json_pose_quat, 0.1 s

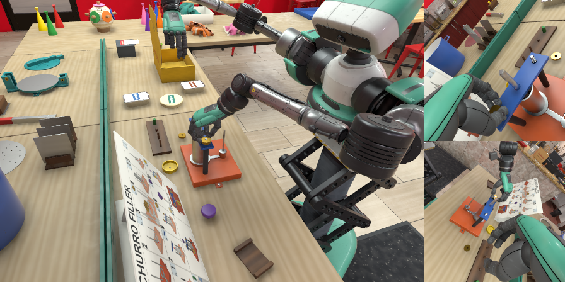R 533 -363 317, -1 0 -100, 4 100 0, 25, tips 15 27 124, 24 67 126, 6 68 125, -10 40 66, -21 39 60. L 532 -32 170, 0 0 -100, -90 44 0, 6, tips 28 -40 121, 23 -60 125, 6 -62 124, -10 -42 57, -22 -41 51. Base. Camera 735 607 690, -26 -74 -62, -95 30 4
{"right": {"position": [0.533, -0.363, 0.317], "rotation": [0.003, -0.020, -1.000, -0.001], "gripper": 0.025, "thumb": [0.015, 0.027, 0.124], "index": [0.024, 0.067, 0.126], "middle": [0.006, 0.068, 0.125], "ring": [-0.010, 0.040, 0.066], "little": [-0.021, 0.039, 0.060]}, "left": {"position": [0.532, -0.032, 0.170], "rotation": [0.001, -0.529, 0.848, -0.002], "gripper": 0.006, "thumb": [0.028, -0.040, 0.121], "index": [0.023, -0.060, 0.125], "middle": [0.006, -0.062, 0.124], "ring": [-0.010, -0.042, 0.057], "little": [-0.022, -0.041, 0.051]}, "base": [0.000, 0.000, 0.000]}

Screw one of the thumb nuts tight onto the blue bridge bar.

{"right": {"position": [0.532, -0.361, 0.317], "rotation": [0.003, -0.020, -1.000, 0.000], "gripper": 0.026, "index": [0.024, 0.067, 0.125], "ring": [-0.010, 0.040, 0.065]}, "left": {"position": [0.532, -0.028, 0.170], "rotation": [0.000, -0.534, 0.845, 0.002], "gripper": 0.028, "thumb": [0.018, -0.024, 0.125], "index": [0.024, -0.069, 0.126], "middle": [0.007, -0.069, 0.125], "ring": [-0.010, -0.041, 0.062], "little": [-0.021, -0.040, 0.057]}}
